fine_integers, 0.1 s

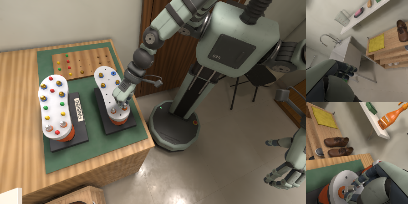R 479 -307 204, 0 -1 -100, 94 -34 0, 5, tips 13 26 104, 13 51 105, 6 38 52, -8 36 47. L 545 137 379, 0 0 -100, -100 0 0, 81, tips 13 10 103, 18 -89 104, 3 -89 105, -11 -90 102. Base. Camera 750 -158 737, -53 -8 -84, -38 91 15
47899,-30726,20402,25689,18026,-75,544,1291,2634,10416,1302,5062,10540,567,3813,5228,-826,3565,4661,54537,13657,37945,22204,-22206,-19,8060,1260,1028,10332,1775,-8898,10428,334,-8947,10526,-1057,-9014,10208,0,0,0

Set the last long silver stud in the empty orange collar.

47932,-30755,20032,25687,18022,-69,0,1374,3375,10223,1420,4344,10275,566,3814,5217,-824,3568,4653,54542,13665,37942,22208,-22217,-15,8060,1260,1028,10332,1776,-8898,10428,334,-8947,10526,-1057,-9014,10208,-5,2,4
